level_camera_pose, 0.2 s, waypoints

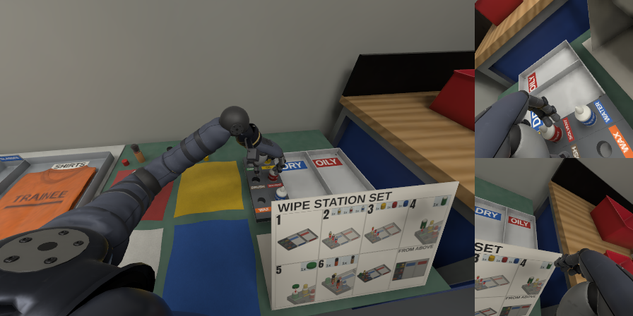R 403 233 111, 0 100 0, 41 0 91, 96, tips 15 -12 123, 21 106 124, 4 106 125, -13 107 122, -28 104 102. L 98 419 372, 0 100 0, -97 0 -23, 44, tips 15 -17 124, 24 -76 125, 7 -76 125, -10 -41 66, -21 -40 59. Base. Head 24 44. Camera 565, 0 69 72, 100 0 0
R601558278500600500541500591096t500500500i500500500m500500500r500500500l500500500 L525605343500600500403500477044t500500500i500500500m500500500r500500500l500500500 B500500500 E500500

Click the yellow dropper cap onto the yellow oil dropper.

L515605349500600500404500473044
